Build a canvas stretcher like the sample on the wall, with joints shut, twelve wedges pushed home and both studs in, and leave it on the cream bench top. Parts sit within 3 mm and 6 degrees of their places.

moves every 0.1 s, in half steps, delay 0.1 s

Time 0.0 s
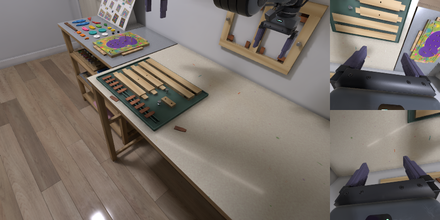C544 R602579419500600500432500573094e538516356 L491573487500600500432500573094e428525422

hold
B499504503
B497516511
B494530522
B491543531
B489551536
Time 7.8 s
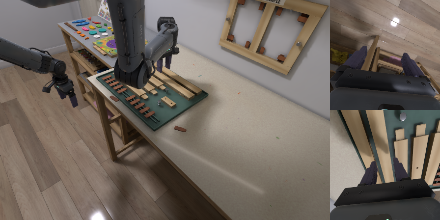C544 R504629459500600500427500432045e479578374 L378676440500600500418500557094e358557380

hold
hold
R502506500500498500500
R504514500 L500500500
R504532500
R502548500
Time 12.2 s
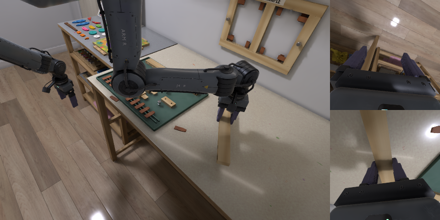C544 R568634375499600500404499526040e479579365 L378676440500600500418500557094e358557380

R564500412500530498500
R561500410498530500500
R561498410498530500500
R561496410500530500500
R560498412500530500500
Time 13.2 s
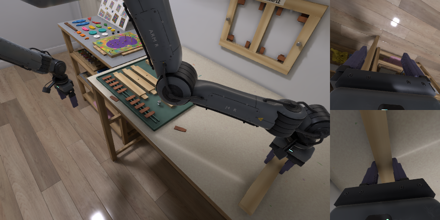C544 R599637329499600500431499572040e512572352 L379676440500600500418500558094e358557380

R500512500
R498506502
hold
hold
R500510500
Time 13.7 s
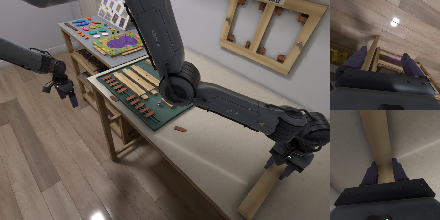C544 R600641328500600500431500573040e513572351 L378676440500600500418500558094e358557380

R500520500
R500524500
R500520500
R500512500
hold
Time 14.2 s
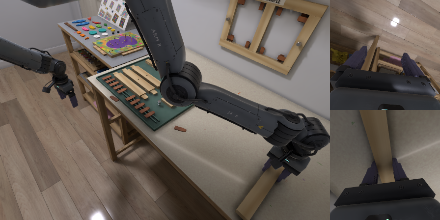C544 R600645328500600500431500573040e514572350 L378676440500600500418500558094e358557380

hold
R500502500500500500510
hold
hold
hold
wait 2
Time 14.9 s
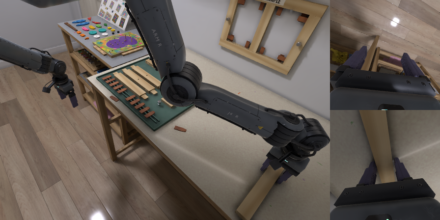C544 R600646328500600500431500573050e514571350 L378677440500600500418500558094e358557380

R500498500
R500490500
R500480502
R495462509500498500500
R487444522500494500500
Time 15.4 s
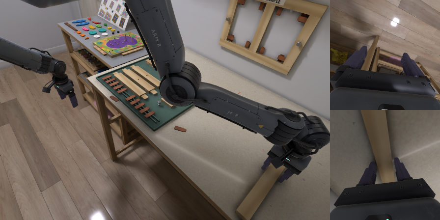C544 R600643328500600500431500573050e514572350 L379676440500600500418500558094e358557380

R472450548500488502500
R457464574500482502495
R447482589500478500500
R441496594500474500500
R439502594500474502500
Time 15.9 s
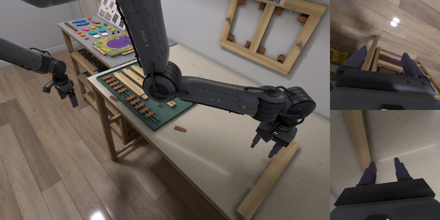C544 R589632346500600500421501561050e502576358 L378676440500600500418500558094e358557380

R439500592502474502500
R437500592502474500500
R435502591500474500500
R432502587500476502500
R434500585500476502500
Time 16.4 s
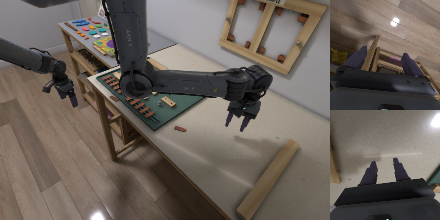C544 R572632371500600499408500540045e484579364 L378676440500600500418500558094e358557380

R432500583502474500500
R429500581502474500500
R427502582500476502500
R429502579500474502500
R427500578502474500500
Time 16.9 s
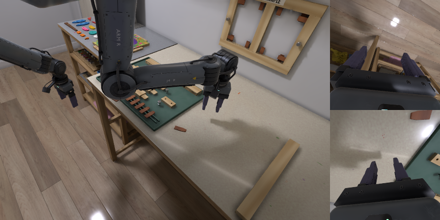C544 R554632392500600499402500519045e470578361 L378676440500600500418500557094e358557380

R425500576502476500500
R423500576500476502500
R423500574500474502500
R422500572500474500500
R418502571500476500500
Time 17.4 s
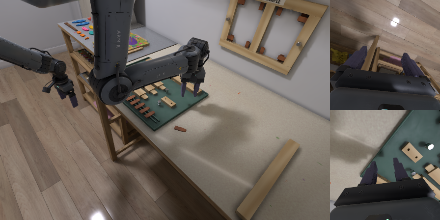C544 R531632416500600500400500492045e466578355 L379676440500600500418500558094e358557380

R418502569502476502500
R418500569502474502500
R416500567500474500500
R415500565500474500500
R413500563500474502500
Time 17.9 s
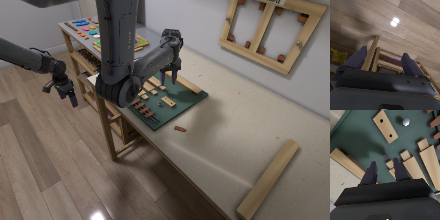C544 R507632435501600500405500468045e472578352 L378676440500600500418500557094e358557380

R411500563500476502500
R409500562500476502500
R406500558500474500500
R404500556500474500500
R406500554500476502500
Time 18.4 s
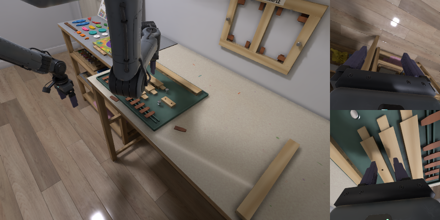C544 R482633452501600499416500446045e477579362 L379676440500600500418500558094e358557380

R412500551502478502500
R421500544502480502500
R447500529500486500500
R471500514500492500500
R491500505
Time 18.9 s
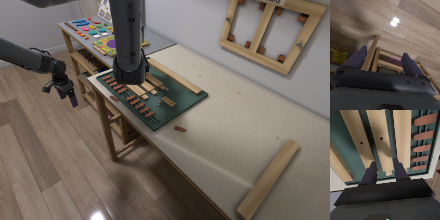C544 R462633463501600500427500432045e477578375 L378676440500600500418500558094e358557380

R498500500
hold
hold
R500510500
R500522500
R500540500
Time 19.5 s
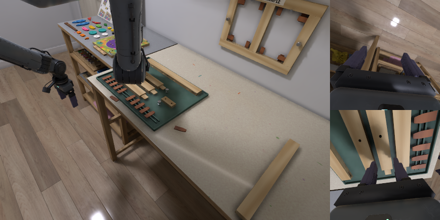C544 R461633464500600500427500431045e477578376 L378676440500600500418500557094e358557380

R500554500
R502544500
R500526500
R500512500
hold
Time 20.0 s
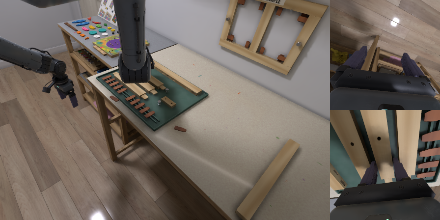C544 R461644464500600500427500431045e480578377 L379676440500600500418500558094e358557380

hold
R500500500500500500483
hold
hold
hold
hold
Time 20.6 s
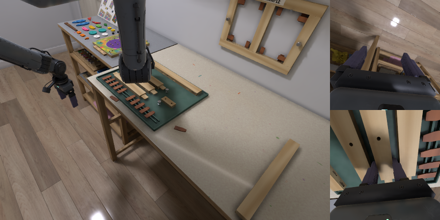C544 R461645464500600500427500431039e481578377 L378676440500600500418500558094e358557380

hold
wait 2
R500490500
R500478500
R504460500500502500500
R516448498500506500500
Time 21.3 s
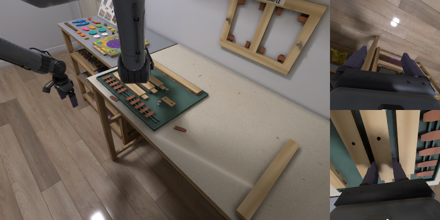C544 R461641464500600500427500431039e480578377 L378676440500600500418500558094e358557380

R547458492500516500500
R581476488498528500500
R606490481498538500500
R620496477500544500500
R621500471500546498500
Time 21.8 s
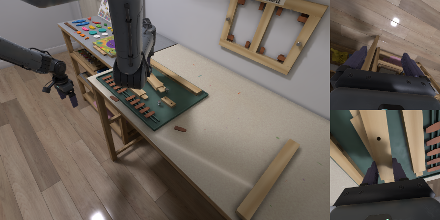C544 R481633460499600500413499451039e478578372 L379676440500600500418500557094e358557380

R617502467500546498500
R611500466500546498500
R604500463500548498500
R600500459500548498500
R595500456500546500500
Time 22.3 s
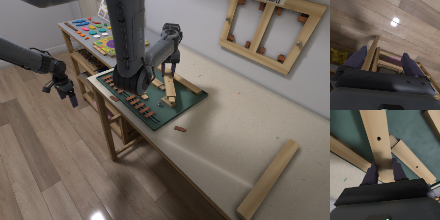C544 R512633450500600500400500495039e480579366 L378676440500600500418500557094e358557380

R589500451498546500500
R582500448498546500500
R578498446500546498500
R574498443500546498500
R569500439498546500500
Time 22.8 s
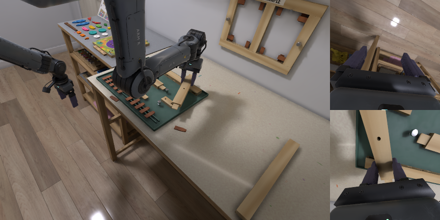C544 R536633436500600501408499539039e480579364 L378676440500600500418500558094e358557380

R563500436498546500500
R556500433500546498500
R551500427500546498500
R547500424498546500500
R543498422498546500500
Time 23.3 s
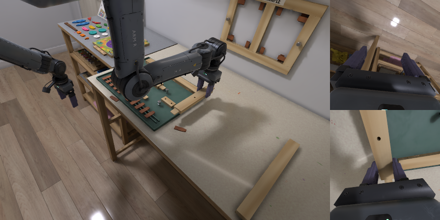C544 R552633416500600501434499575039e480579362 L378676440500600500418500558094e358557380

R536498419500548500500
R530500416500548500500
R525500412498546500500
R521500409498546500500
R516500405500546500500
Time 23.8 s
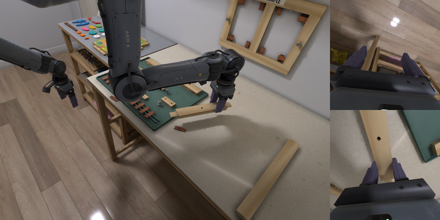C544 R561633393500600501475499597039e477579360 L378676440500600500418500557094e358557380

R510500402500546500500
R504500399498546500500
R499500395498546500500
R495500392498546500500
R490500388498546500500
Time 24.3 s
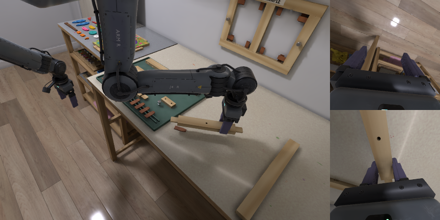C544 R562633364500600501519499598039e472579360 L379676440500600500418500558094e358557380

R486498385500546500500
R479498382500546500500
R473500380498546500500
R469504381498544500500
R472514401500536502500
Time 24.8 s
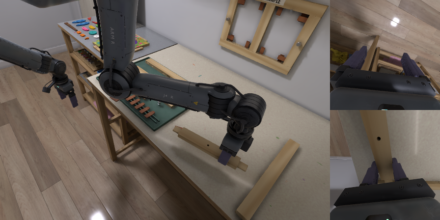C544 R556633332501600501560499580039e471579362 L378676440500600500418500558094e358557380

R479526426500526502500
R489528459498514500500
R496524486498506500500
R498514500
R500504500
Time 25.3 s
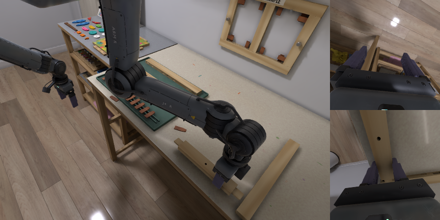C544 R552640318500600500573500568039e475579364 L378676440500600500418500557094e358557380

hold
hold
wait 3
R495500495
R491504489
R491516489
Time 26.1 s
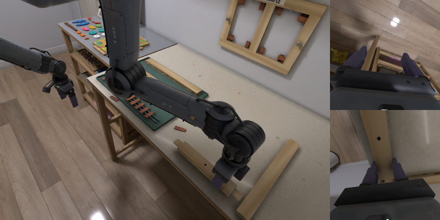C544 R551640317500600500573500568039e475579364 L379676440500600500418500558094e358557380

R493528491
R495528495
R500518498
R503508496
R505502493
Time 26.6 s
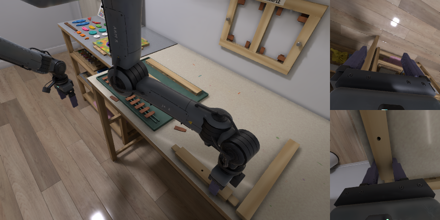C544 R550646315500600500573500568039e477579366 L378676440500600500418500558094e358557380

R511502489
R514502484
R516502482
R516502482
R516502484
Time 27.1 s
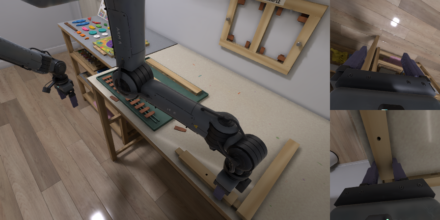C544 R553646312500600500573500568039e480579364 L379677440500600500418500558094e358557380

R512502486
R507502491500498500500
R503502496
hold
hold
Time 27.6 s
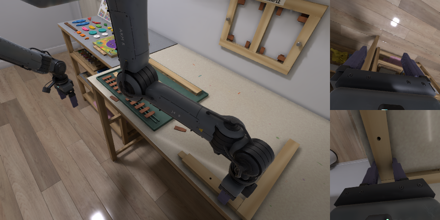C544 R556646309500600500572500569039e484579361 L379676440500600500418500558094e358557380

R500502500500500500511
hold
hold
hold
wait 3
R500492500
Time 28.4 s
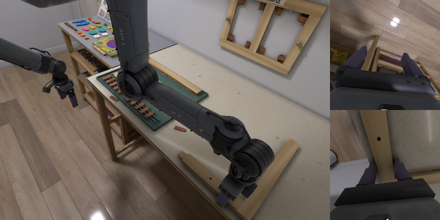C544 R556646309500600500572500569050e484579361 L378676440500600500418500558094e358557380

R500482502
R501462510
R503446524
R505448556
R507460586500500500495
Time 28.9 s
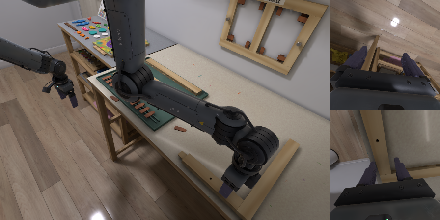C544 R556636313500600500573500569050e481579360 L379676440500600500418500558094e358557380

R503480602
R501494607
R497500607
R493500608
R487500606502500500500
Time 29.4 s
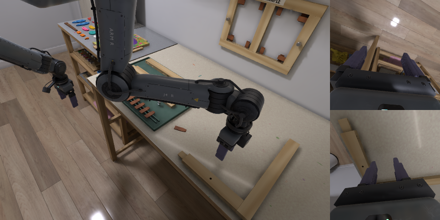C544 R557632342500600499573500569045e470578359 L379676440500600500418500558094e358557380

R483500603
R476502600
R472500596
R467500593
R465500589
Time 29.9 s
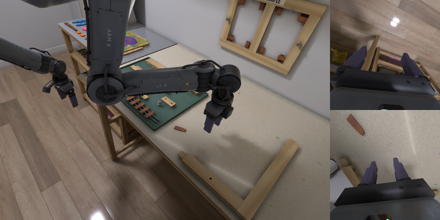C544 R550632370500600500573500569045e464577353 L378676440500600500418500558094e358557380

R458500586
R452500583
R447500579
R443500576
R438498572
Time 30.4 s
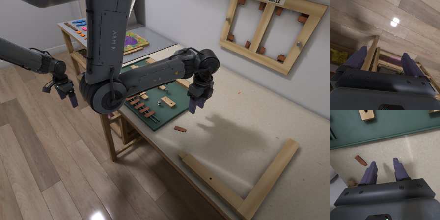C544 R539633391500600500573500569045e464575344 L378676440500600500418500557094e358557380

R434498569
R427500565
R423500562
R419500558
R412500555
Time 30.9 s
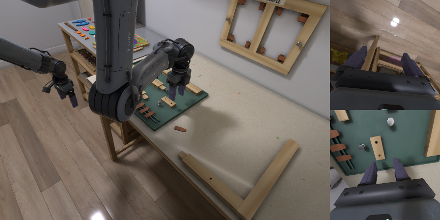C544 R517633411500600500573500569045e473575335 L378676440500600500418500557094e358557380

R408500552
R405498548
R403498544
R402500540
R404500536
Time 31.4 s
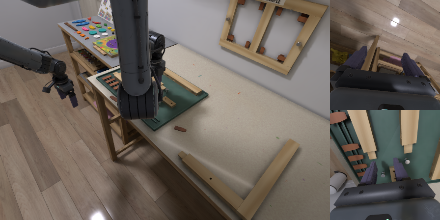C544 R490633425501600500573500569045e487575337 L379676440500600500418500558094e358557380

R413500529
R440498520
R469498512
R489500505
hold
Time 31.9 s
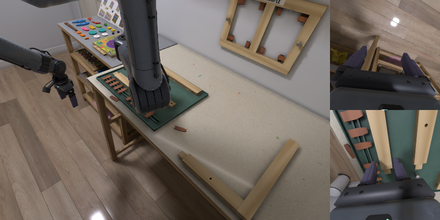C544 R473633430500600500573500569045e493577345 L378676440500600500418500558094e358557380

hold
hold
R500508502
R500520502
R500540500
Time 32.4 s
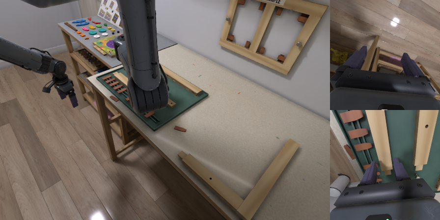C544 R473634430500600500573500569045e492577345 L379676440500600500418500557094e358557380

R498554500
R498546498
R500528500
R502512500
hold
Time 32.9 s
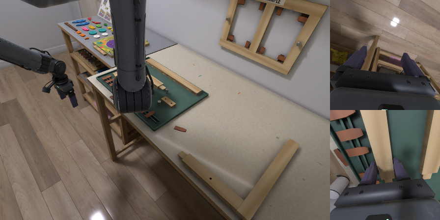C544 R473644430500600500573500569045e482577344 L378676440500600500418500558094e358557380

hold
R500500500500500500483
hold
hold
hold
hold
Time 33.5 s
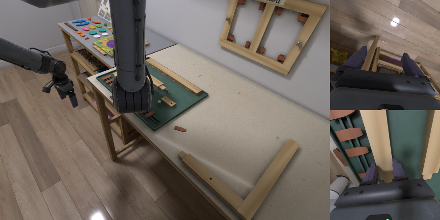C544 R473645430500600500572500569039e482577344 L378676440500600500418500558094e358557380

hold
R500490502
R502476502
R506458499
R513448494
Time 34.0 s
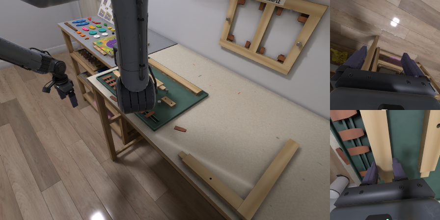C544 R473641430500600500572500569039e484577345 L378676440500600500418500558094e358557380

R538458483
R565476474
R584492463
R595498456
R599500453
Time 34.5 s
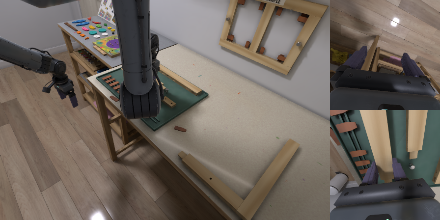C544 R486633425500600500572500569039e488575338 L379676440500600500418500557094e358557380

R599500452
R598502448
R596500446
R594500442
R594500442
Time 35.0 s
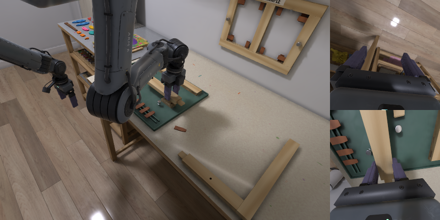C544 R516633409500600500572500569039e473574333 L378676440500600500418500558094e358557380

R591502438
R589500437
R587500435
R584500433
R584500431
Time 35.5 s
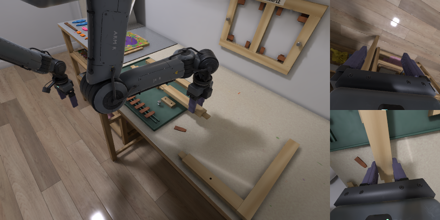C544 R541633390500600500572500569039e465576344 L378676440500600500418500558094e358557380

R584500429
R582500427
R579500426
R577500424
R575500422
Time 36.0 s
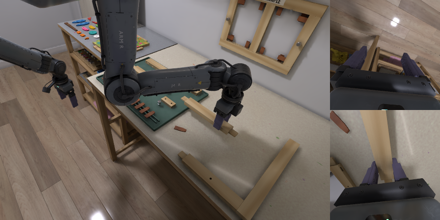C544 R563633369500600500572500569039e474579355 L378676440500600500418500557094e358557380

R575500418
R571502419
R556512433
R540524451
R521530473
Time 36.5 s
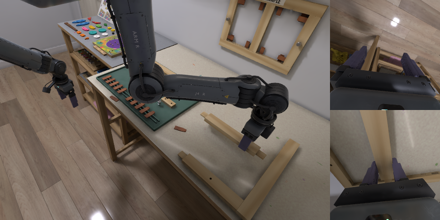C544 R581635348500600500573500569039e491578359 L379677440500600500418500558094e358557380

R509526491
R502514500
hold
hold
hold
hold
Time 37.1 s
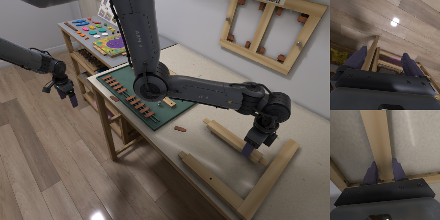C544 R583640346500600500572500569039e494578360 L378676440500600500418500558094e358557380

hold
R500500500
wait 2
R500508500
R500518500
R500526500
R500530500
R502520498
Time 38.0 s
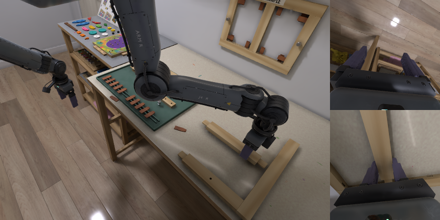C544 R583644346500600500573500569039e495578361 L378676440500600500418500558094e358557380

R505506495
R511502489
R514502484
R516502482
R518502480
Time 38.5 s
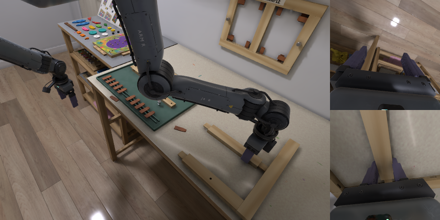C544 R584646345500600500572500569039e498577362 L379676440500600500418500557094e358557380

R516502480
R514502482
R509502489
R503502494
hold
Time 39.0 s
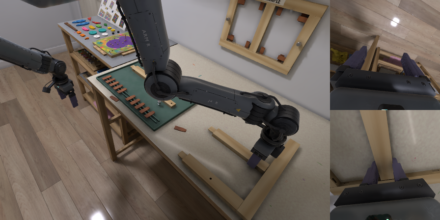C544 R589646340500600500572500569039e503576361 L379677440500600500418500557094e358557380

hold
hold
R500502498500500500511
hold
hold
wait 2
